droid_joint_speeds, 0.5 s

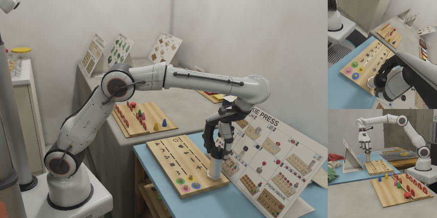R joints 43 28 67 -20 123 -162, 505 -328 965, -5 -17 -98, 22 96 -18, 51, tips 21 29 177, 34 101 178, 9 102 178, -14 57 94, -30 56 84. Torso joints 356. Base. Camera -196 -792 1520, 60 67 -44, 76 -65 6

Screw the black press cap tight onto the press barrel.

[0.09, -0.34, 0.48, 0.61, -0.97, 1.58, 0.75, 0.003, 0.026, -0.006, -0.003, -0.011, -0.002, 0.000, -0.009, -0.003, 0.000, 0.000, -0.008, 0.000, 0.002, -0.007, 0.000, 0.000, 0.000, 0.000]
